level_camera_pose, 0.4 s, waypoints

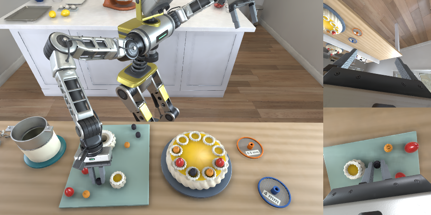R -215 654 301, 4 93 -37, -99 0 -11, 20. L 380 307 862, 35 79 -51, 83 0 56, 110. Camera 692, 1 70 72, 100 -1 0
R446664325504593463401500489020 L595577466535579449583500556110

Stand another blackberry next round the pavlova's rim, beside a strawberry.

R453652327505593463401500486019
